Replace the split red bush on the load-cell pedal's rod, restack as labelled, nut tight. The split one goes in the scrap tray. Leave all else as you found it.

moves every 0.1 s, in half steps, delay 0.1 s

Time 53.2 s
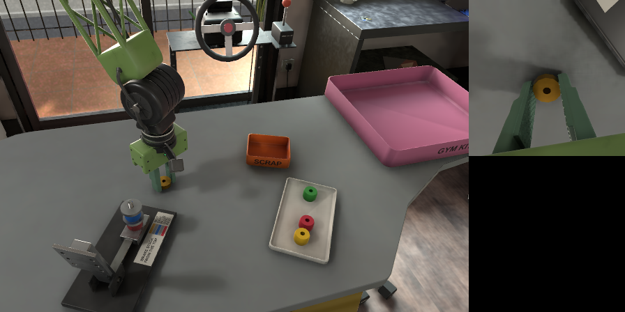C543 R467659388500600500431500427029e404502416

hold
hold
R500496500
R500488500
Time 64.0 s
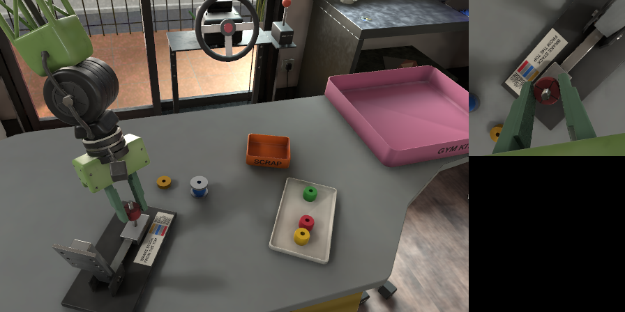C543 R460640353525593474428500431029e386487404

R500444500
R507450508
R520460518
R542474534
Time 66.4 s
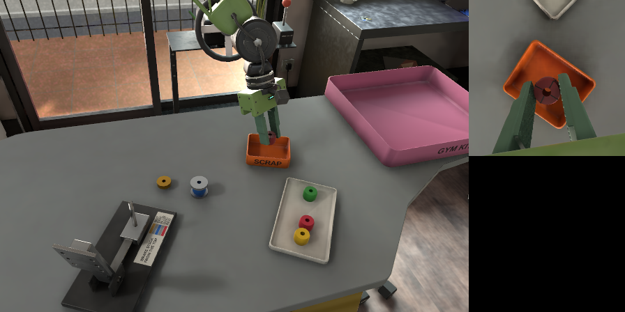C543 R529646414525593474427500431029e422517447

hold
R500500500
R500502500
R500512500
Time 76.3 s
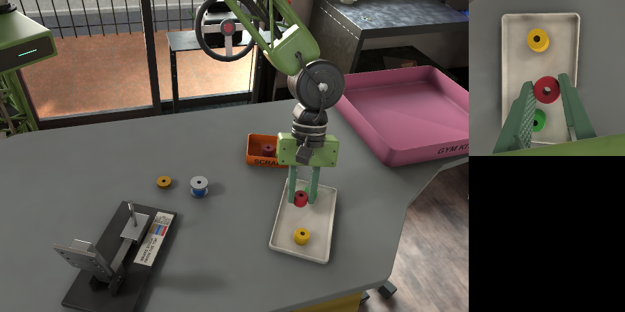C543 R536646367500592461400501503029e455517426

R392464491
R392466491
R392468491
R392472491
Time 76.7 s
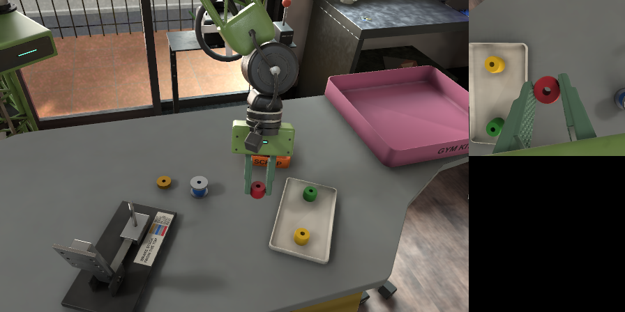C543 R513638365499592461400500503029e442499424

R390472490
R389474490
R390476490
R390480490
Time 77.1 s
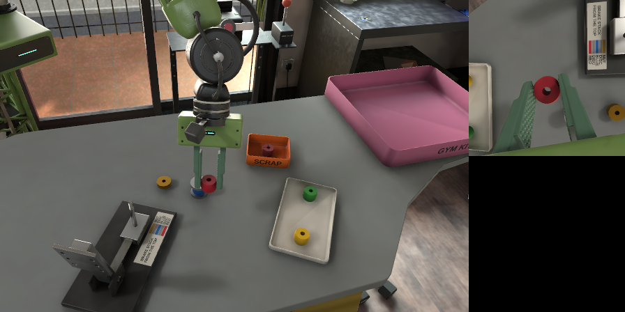C543 R489632362499592461400500503029e429485422

R390482490
R392486491
R398490492
R420498493
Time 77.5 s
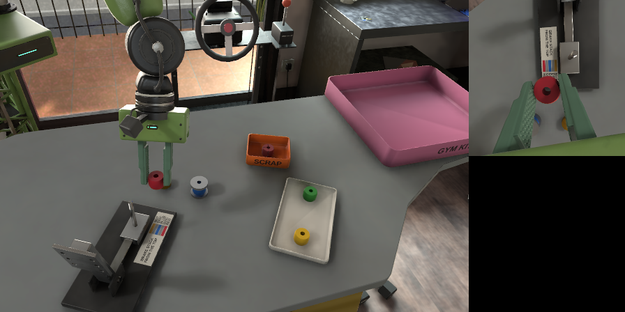C543 R466629360499592461400500503029e416474419

R450504495
R475508497
R489504500
hold
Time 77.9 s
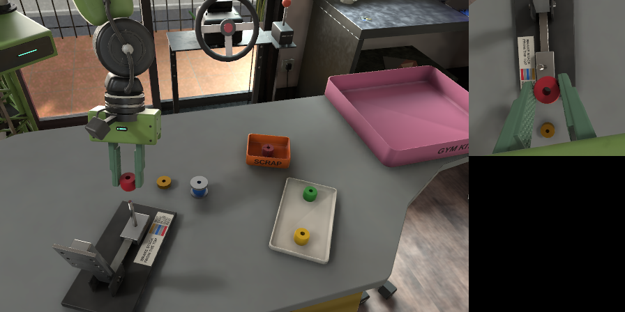C543 R456630359498592461400500504029e410471416

hold
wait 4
R503502493
R505502485
R505502474
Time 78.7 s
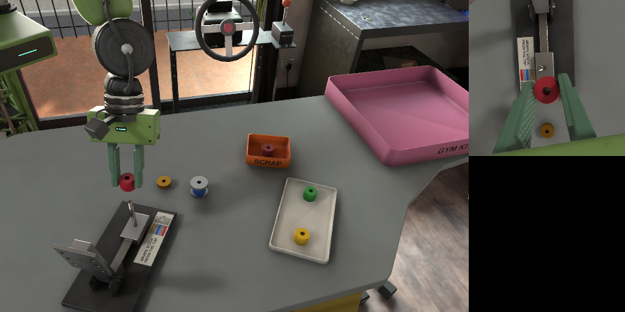C543 R456630358498592461400500504029e410471416

R505502469
R505506474
R505506485
R502502495
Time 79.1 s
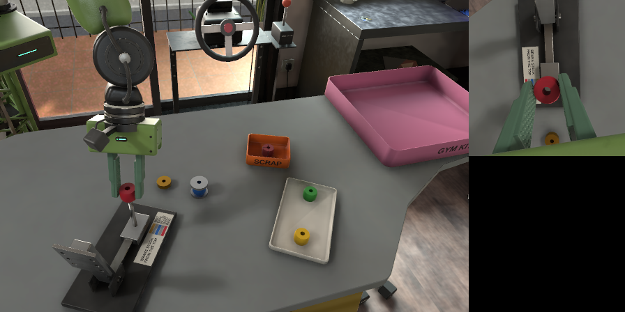C543 R458630353498592461400499504029e410473412

hold
hold
R500504500
R500506500
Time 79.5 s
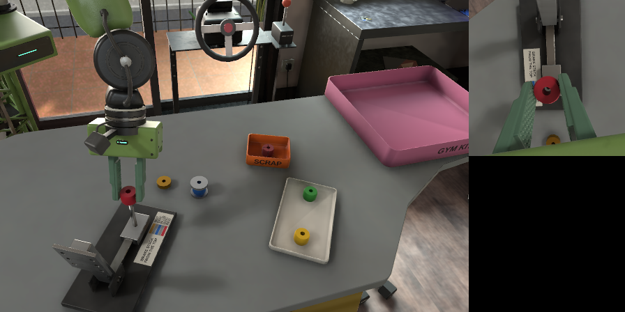C543 R458631352498592461400500504029e411473412

R500510500
R498514499
R500520500
R500524500
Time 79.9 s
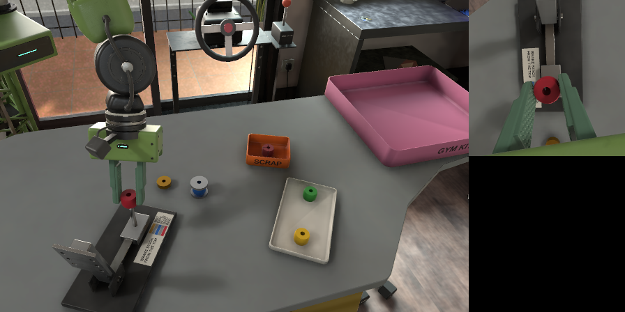C543 R458633352498592461400500504029e412475411

R500520500
R500516500
R500508500
hold
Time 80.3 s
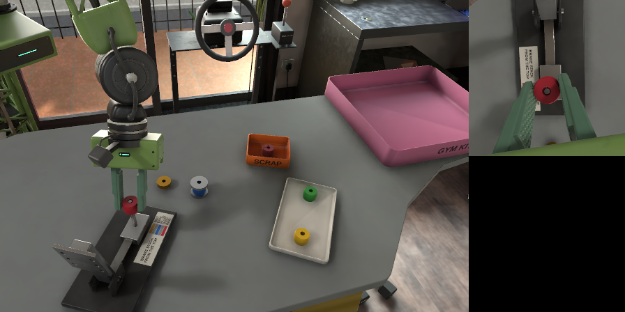C543 R458637352498592461400500504029e414477409

hold
R500508500
R500520500
R500530500
R500536500
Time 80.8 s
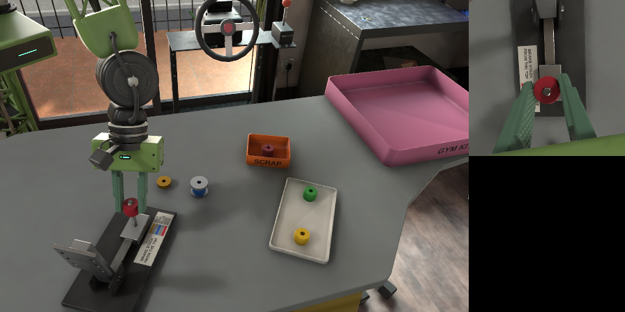C543 R458639352498592461400500504029e415479409

R500540500
R500538500
R500528500
R500518500
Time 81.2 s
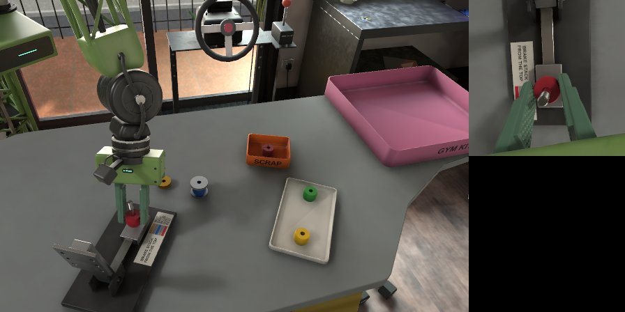C543 R458647352498592461400500504029e419485406

hold
R500502500
hold
hold
R500502500498500499510
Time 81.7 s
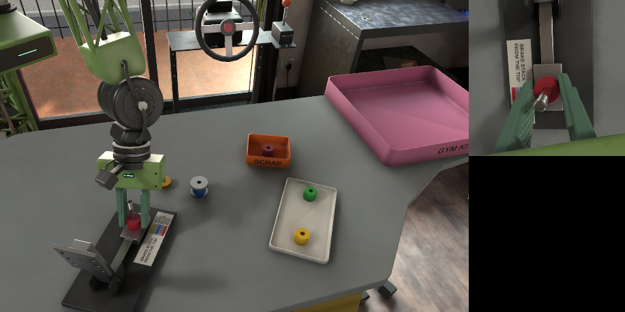C543 R458650352498592461400500504029e420486405

R500502500498500499508
R500502500500500500500
hold
R501492498
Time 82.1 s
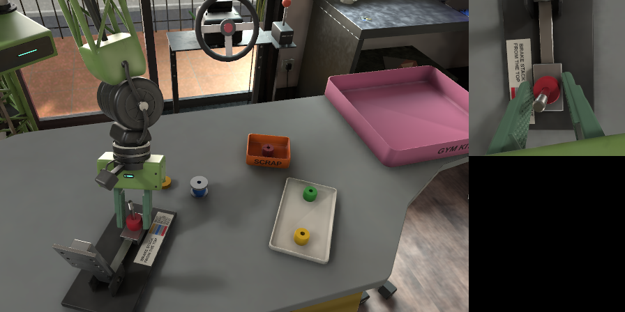C543 R458650352498592461400500504037e420486405

R501482498
R500460500
R499436502
R507426510504498500508
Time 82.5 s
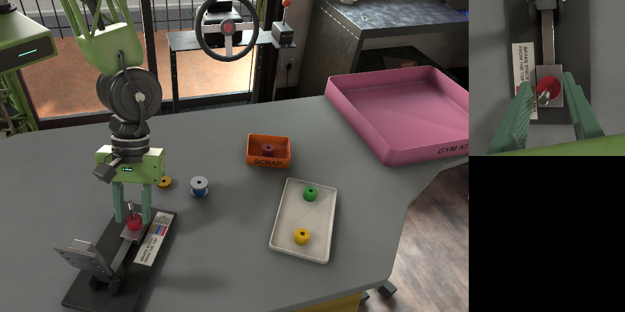C543 R458642352498592461400500504037e416480408

R518430519508496501500
R532450532513494501500
R545472546517492501500
R555492558521490503500
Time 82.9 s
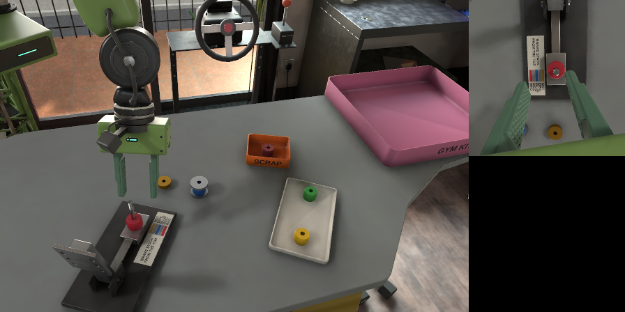C543 R463631357499595467400499500045e412474413

R564512568525488503500
R569530575528486502500
R570546573529486500500
R564558568529488500500
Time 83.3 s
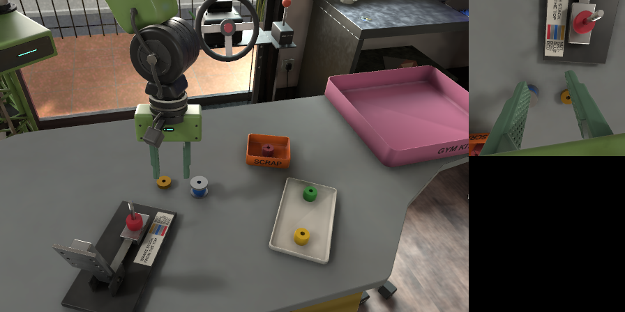C543 R476634372499599485400498491045e418476417

R552564556522490499500
R537560541516492498500
R519546522
R507528508
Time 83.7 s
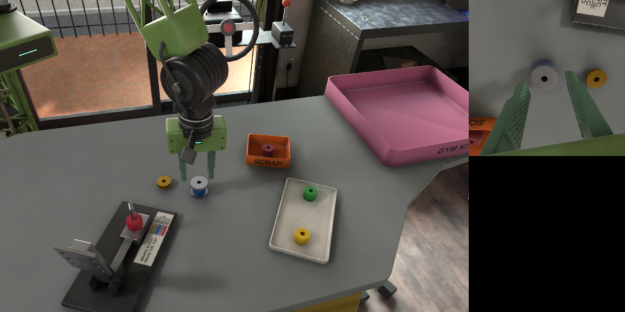C543 R486647383500600499401500484045e428487417

hold
R500504500
hold
R500500500
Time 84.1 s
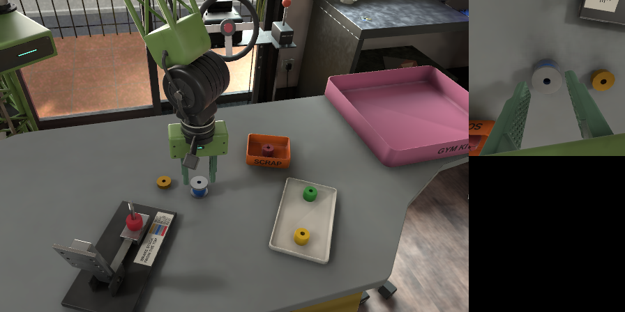C543 R487649384500600500401500484045e430490416

R500502500
R498512499
R499526497
R501538498
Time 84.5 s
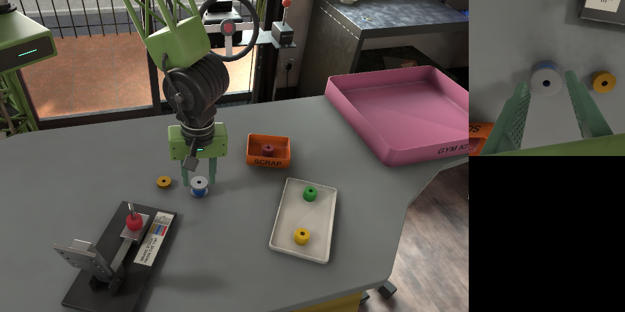C543 R486651384500600500401500484045e431490416

R500542500
R499532502
R500516500
R500506500
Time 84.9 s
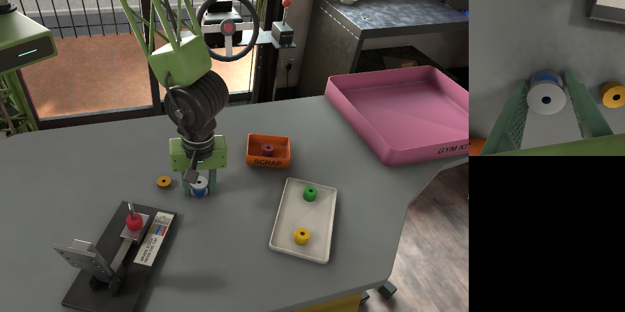C543 R486658384500600500401500484045e434496414

hold
hold
hold
R500500500502500501460
R500500500502500501460
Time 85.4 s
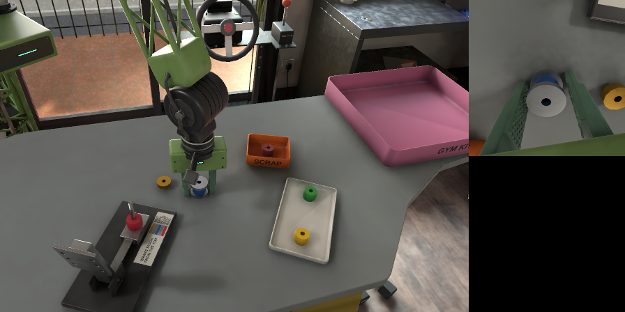C543 R486659383500600500401500484045e435496413

R500500500500500500460
R500500500498500499464
hold
hold
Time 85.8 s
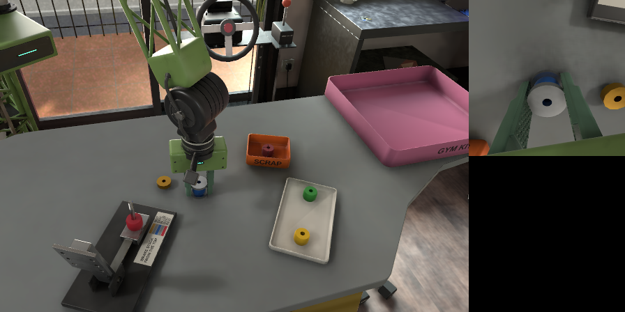C543 R486659383500600500401500484035e435496413

R500496500
R500486500
R495470496500498500500
R483448484500492500500
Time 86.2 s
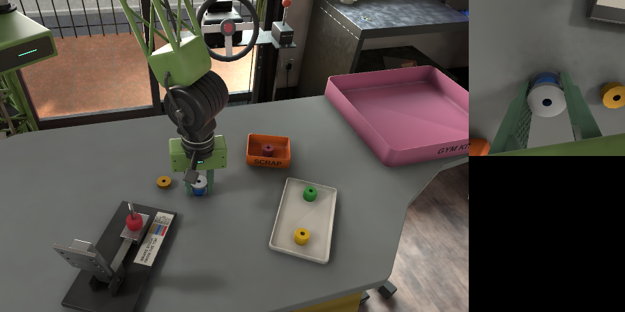C543 R486658383500600500401500484035e434495414

R470432469500486500500
R458428457502480501500
R449432448502476501500
R442438443500474500500
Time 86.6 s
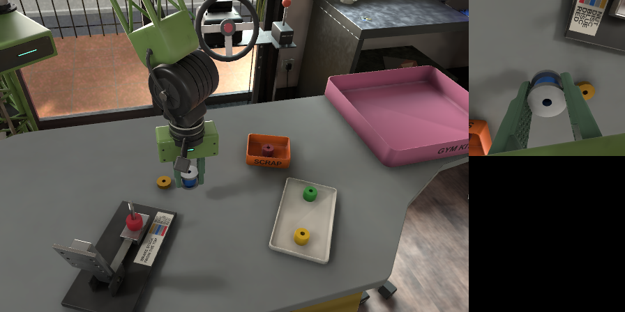C543 R481645377500600500403500474035e425486412

R437442439500472500500
R436448436499472502500
R438462437499476502500
R444480444500482500500
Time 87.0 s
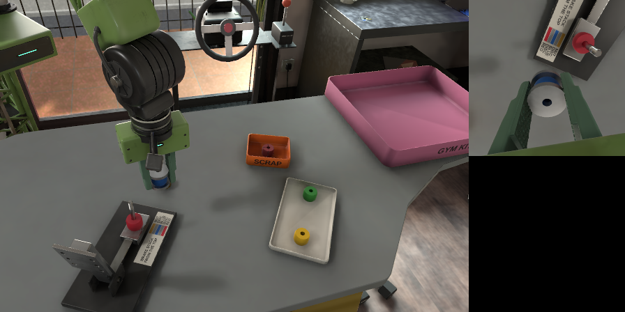C543 R468632364500600500411500455035e412477407

R454498455500488500500
R473512473
R490516489
R499512497
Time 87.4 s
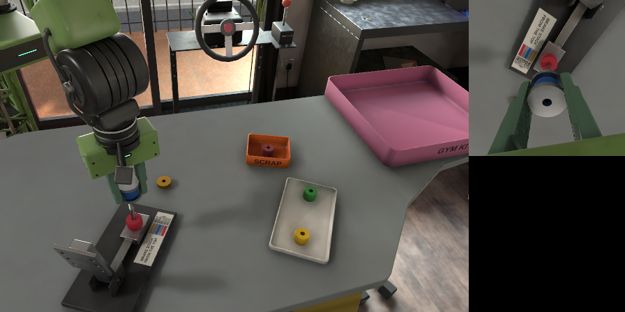C543 R458630355500600500416500446035e405476401

R500504500
hold
hold
R500502500
R500506500
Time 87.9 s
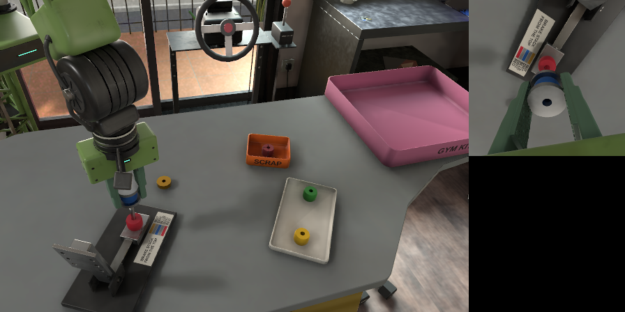C543 R458632354500600500416500446035e406477401

R500508500500502500500
R500510500500506500500
R500516500500512500500
R500522500500516500500
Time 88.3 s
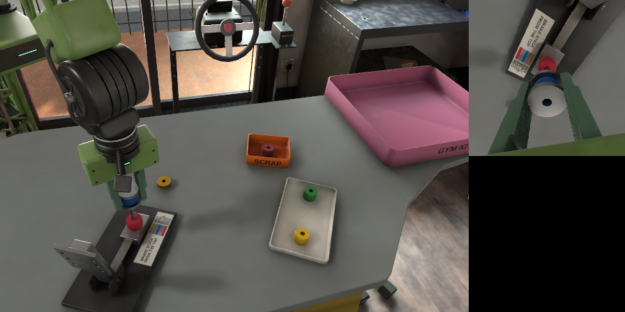C543 R458634354500600500414500448035e406478400

R500524500500518500500
R500524500500518500500
R500520500500514500500
R500512500500508500500
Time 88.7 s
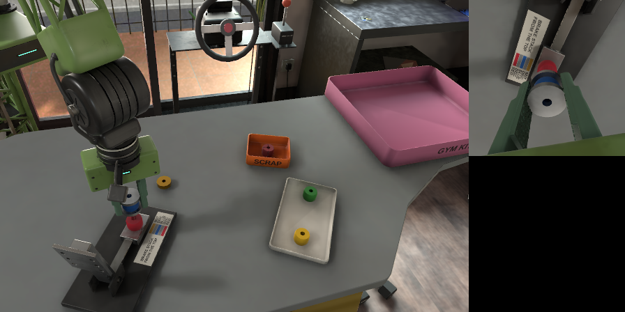C543 R458639354500600500408500460035e408481398

hold
hold
R500506500500504500500
R500512500500510500500
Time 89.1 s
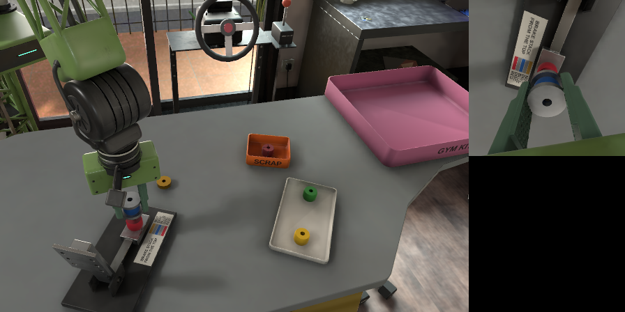C543 R458640354500600500407500463035e409482398

R500518500500514500500
R500522500500518500500
R500518500500520500500
R500512500500520500500
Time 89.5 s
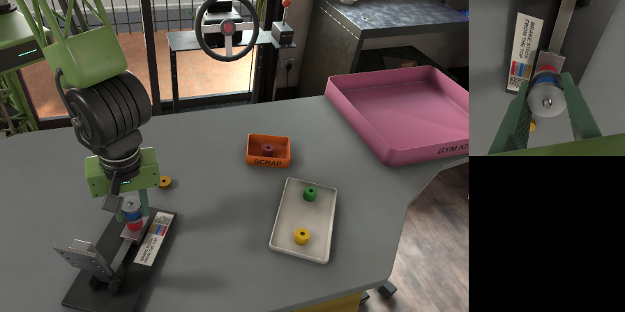C543 R458644354500600500404500473035e410484396

R500504500500516500500
R500504500500512500500
hold
hold
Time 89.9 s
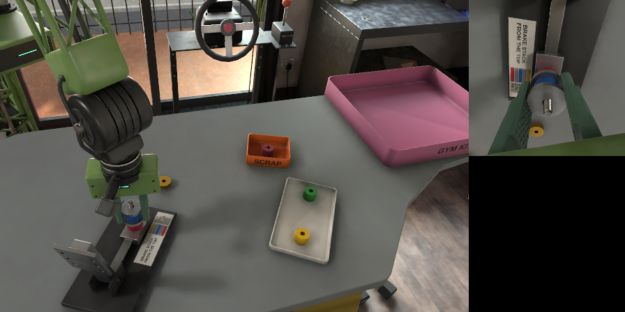C543 R458645354500600500401500485035e411485396

R500502500500500500510
hold
hold
hold
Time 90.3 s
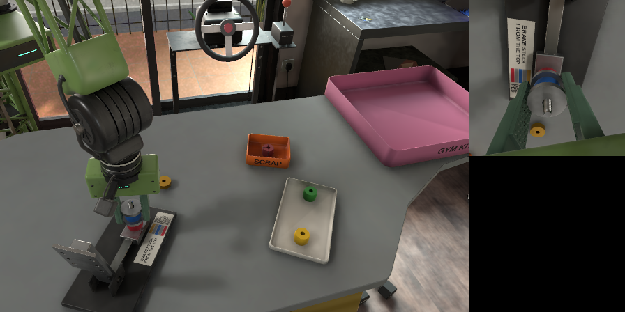C543 R458646354500600500401500485042e411485396

R500498500
R500488500
R500476500
R500454500
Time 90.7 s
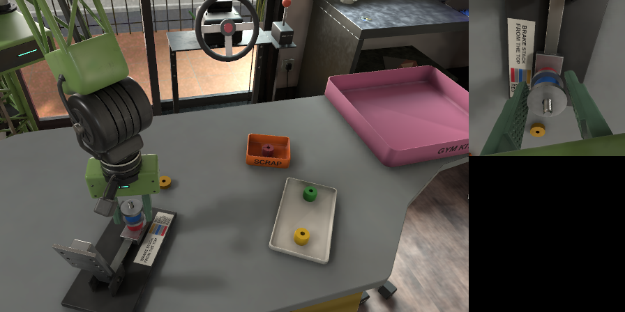C543 R458645354500600500401500485045e411484396

R499440502
R501442512500498500500
R506456525500496500494
R515482549500492500500
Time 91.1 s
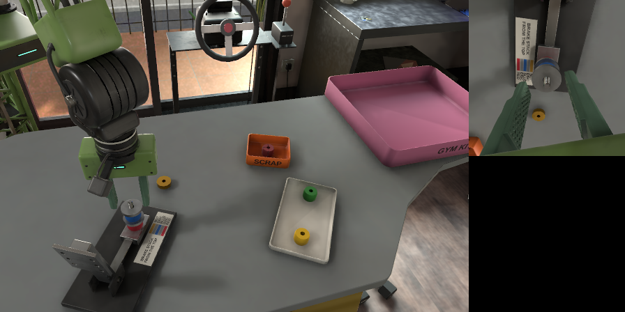C543 R458634355500600500401500485045e406477401

R520506573500486500500
R524530583500482500500
R524544583500480500500
R521554580500480500500
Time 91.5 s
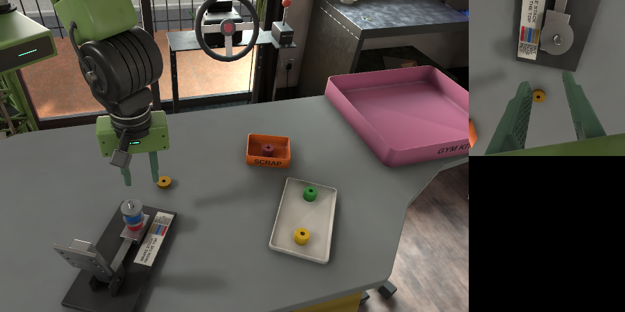C543 R462634369500600500403500476039e410475409

R519562574502480501500
R517564560502484501500
R513560543500490500500
R506546525500494500500
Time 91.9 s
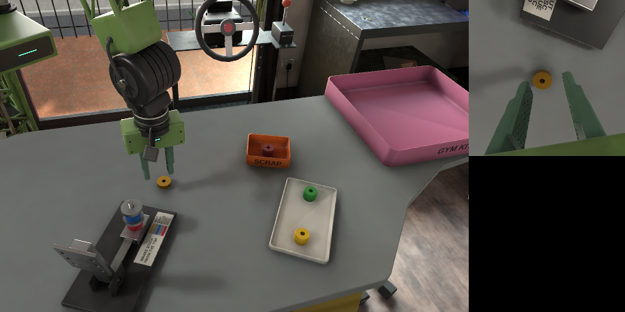C543 R466647385500600500407500462039e420481414

R501530512
R500514504
hold
hold
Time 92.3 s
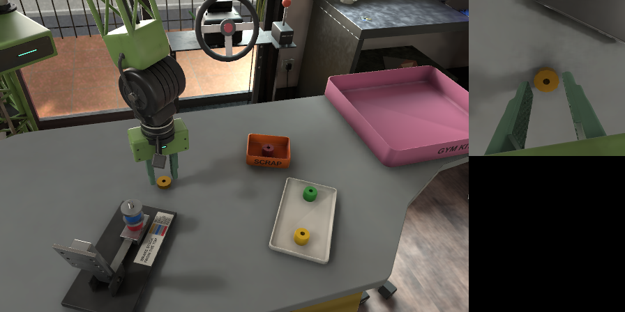C543 R467654388500600500408500460039e425486414

hold
R500512500
R500522500
R500526500
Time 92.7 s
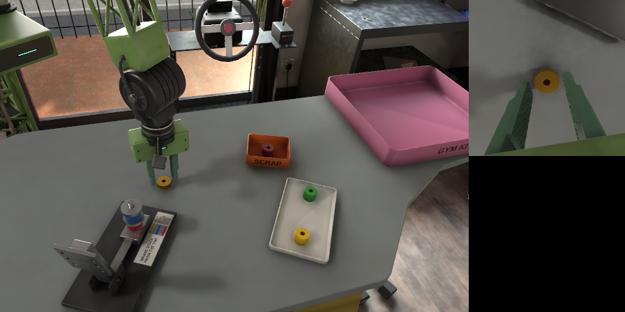C543 R466655388500600500408500460039e426486414

R500520500
R500512500
hold
hold
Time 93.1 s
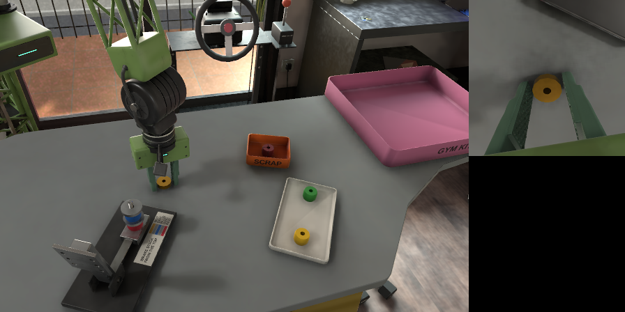C543 R467659388500600500408500460039e428489412

R500498500500500500461
hold
hold
hold
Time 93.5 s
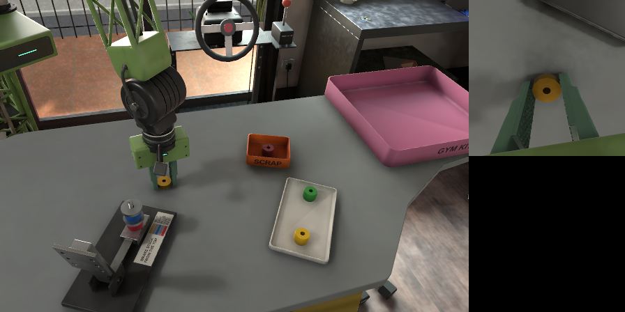C543 R467659388500600500408500460032e428489412

R500498500
R500488500
R499472497
R496448485500496500500
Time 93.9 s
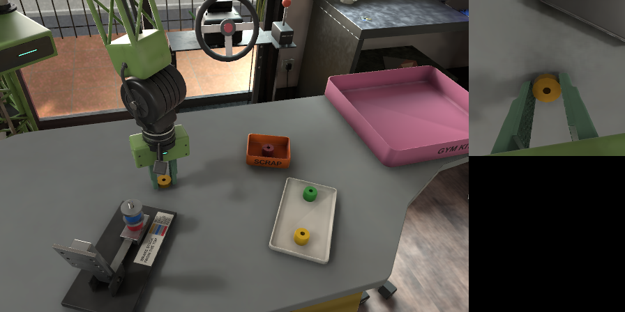C543 R467657388500600500408500460031e427489413

R492430470500492500500
R484424447500488500500
R478428427500482500500
R477436415500480500500
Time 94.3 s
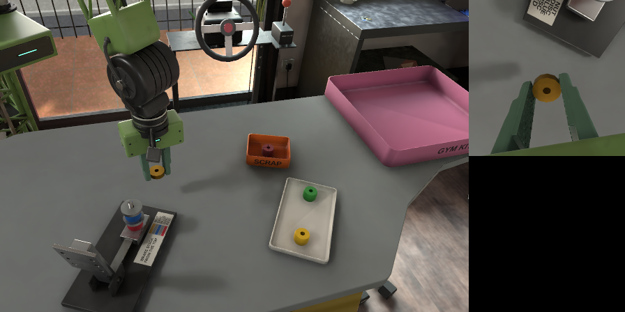C543 R464643380500600500412500453031e419480413

R474446412500482500500
R476458412500484500500
R479472420500486500500
R486490443
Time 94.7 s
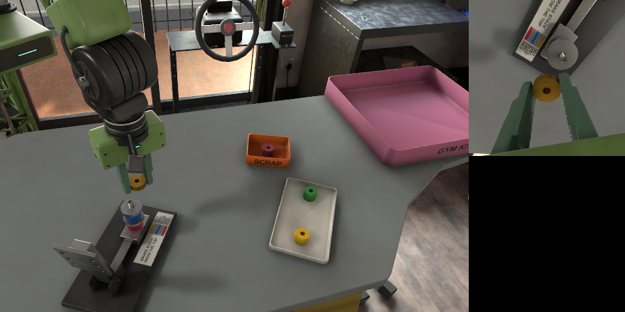C543 R459632361500600501419500442031e408475405

R491506467
R497510488
R500502496500498500500
R500498500
